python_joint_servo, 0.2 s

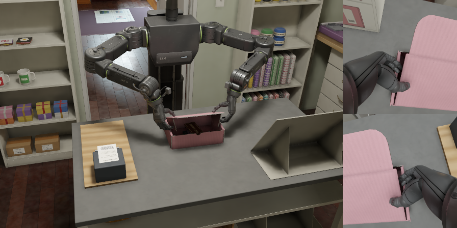R joints 88 47 -99 99 92 -56 98, 527 -105 110, -27 72 -64, 66 -34 -66, 43, tips 13 11 105, 18 66 105, 3 67 105, -11 68 102, -23 70 92. L joints 88 48 -99 99 93 -56 97, 526 110 110, -27 -72 -64, -66 -34 67, 36, tips 14 -14 105, 18 -63 105, 4 -62 105, -11 -58 102, -23 -60 92. Torso joints 752. Base. Camera 1842 -432 975, -83 20 -52, 23 97 1
right.servo_j([1.534, 0.819, -1.733, 1.727, 1.608, -0.973, 1.705])
right.gripper.move(0.043)
right.move_thumb(0.013, 0.011, 0.105)
right.move_index(0.018, 0.066, 0.105)
right.move_middle(0.003, 0.067, 0.105)
right.move_ring(-0.011, 0.068, 0.102)
right.move_little(-0.023, 0.070, 0.092)
left.servo_j([1.536, 0.833, -1.736, 1.731, 1.615, -0.969, 1.693])
left.gripper.move(0.036)
left.move_thumb(0.014, -0.014, 0.105)
left.move_index(0.018, -0.063, 0.105)
left.move_middle(0.004, -0.062, 0.105)
left.move_ring(-0.011, -0.058, 0.102)
left.move_little(-0.023, -0.060, 0.092)
torso.move(0.752)
base.move(0.000, 0.000, 0.000)

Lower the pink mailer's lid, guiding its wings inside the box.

right.servo_j([1.524, 0.818, -1.729, 1.697, 1.632, -0.981, 1.670])
right.move_thumb(0.013, 0.012, 0.105)
right.move_index(0.018, 0.065, 0.105)
right.move_middle(0.003, 0.068, 0.105)
right.move_little(-0.023, 0.070, 0.091)
left.servo_j([1.558, 0.859, -1.723, 1.732, 1.663, -1.007, 1.660])
left.move_thumb(0.012, -0.015, 0.104)
left.move_index(0.018, -0.064, 0.105)
left.move_ring(-0.011, -0.059, 0.102)
left.move_little(-0.023, -0.060, 0.091)
